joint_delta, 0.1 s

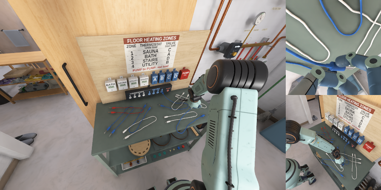R joints 33 33 102 -29 21 61, 448 -373 67, 16 -39 -91, 35 -83 42, 21, tips 0 28 100, 14 5 134, -12 4 134. Torso joints 277. Base. Camera 53 186 685, 72 -21 -66, -29 -96 0

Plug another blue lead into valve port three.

R472465541532480423485t500500501i492498496m508499496
